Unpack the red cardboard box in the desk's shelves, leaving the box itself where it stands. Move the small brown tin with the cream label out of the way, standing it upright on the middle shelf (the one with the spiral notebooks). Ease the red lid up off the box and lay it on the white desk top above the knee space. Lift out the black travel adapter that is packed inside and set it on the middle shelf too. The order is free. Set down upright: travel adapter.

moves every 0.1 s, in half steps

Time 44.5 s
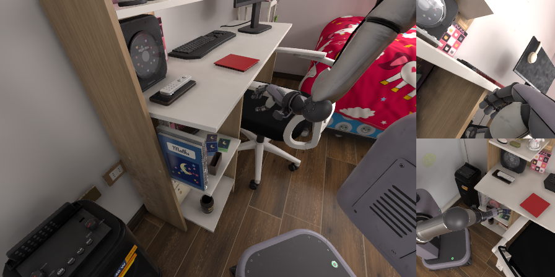C542 R538585390450574545485442580033t513517605i517562605m504562605r490562602e603502358

R467516473
hold
R494502494498500500500
hold
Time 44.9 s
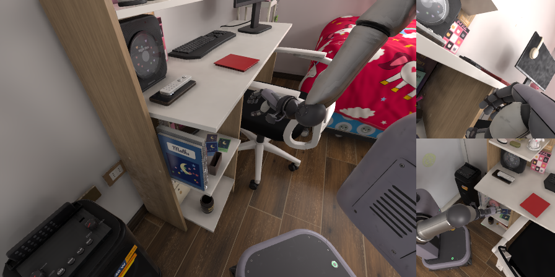C542 R535586388451576543487445582033t513517605i517562605m504562605r490562602e598504358

R500498498
hold
R500500500
R500504500e502506500
R500512500e502514500
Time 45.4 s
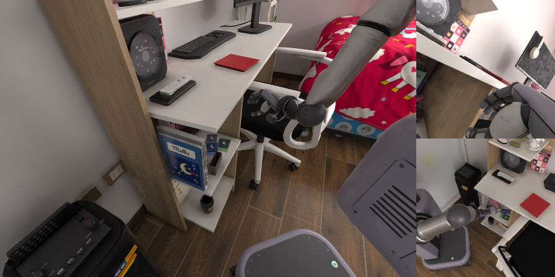C542 R536587388451576543487445582033t513517605i517562605m504562605r490562602e598504358

R498522500e502524500
R498530498e500532500
R498538498e500540500
R500546498e500546500
